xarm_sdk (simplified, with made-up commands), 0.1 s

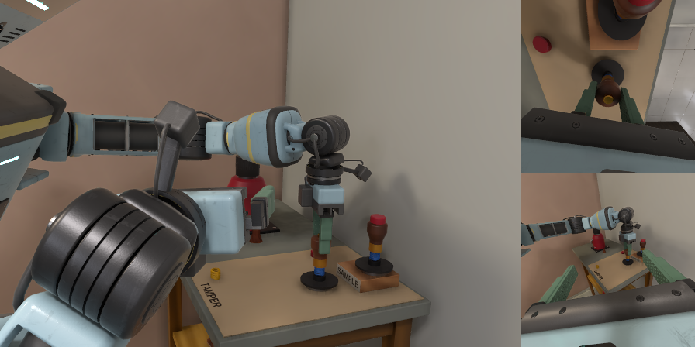R 479 -102 279, 14 99 -8, 99 -13 10, 110. L 638 281 87, 1 -1 -100, 17 -98 1, 37. Base. Camera 546 -572 416, -3 97 -22, 100 4 2
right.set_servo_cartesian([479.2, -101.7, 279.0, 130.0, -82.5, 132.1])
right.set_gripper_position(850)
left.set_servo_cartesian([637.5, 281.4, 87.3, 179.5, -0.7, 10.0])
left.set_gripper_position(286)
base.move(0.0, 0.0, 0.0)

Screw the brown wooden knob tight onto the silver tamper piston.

right.set_servo_cartesian([480.7, -100.9, 278.7, 130.6, -82.5, 131.5])
left.set_servo_cartesian([636.3, 283.0, 79.3, 180.4, 0.0, 8.6])
left.set_gripper_position(193)
base.move(-0.1, 0.0, 0.0)
